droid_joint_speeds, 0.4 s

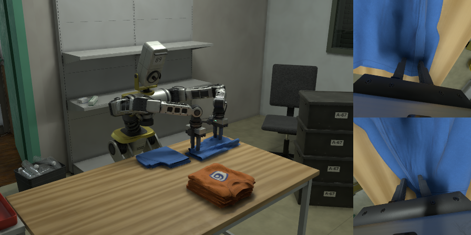R joints 107 10 -109 71 -69 81 -32, 507 -24 19, 0 0 -100, 100 -2 0, 31. L joints 101 41 -96 93 98 -90 -39, 479 187 19, 0 0 -100, -100 2 0, 31. Torso joints 230. Base. Camera 1819 -1320 778, -71 63 -30, 66 75 0

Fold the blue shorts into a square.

[0.00, 0.00, 0.00, 0.00, 0.00, 0.00, 0.00, 0.78, 0.00, 0.00, 0.00, 0.00, 0.00, 0.00, 0.00, 0.76, 0.000, 0.000, 0.000, 0.000]
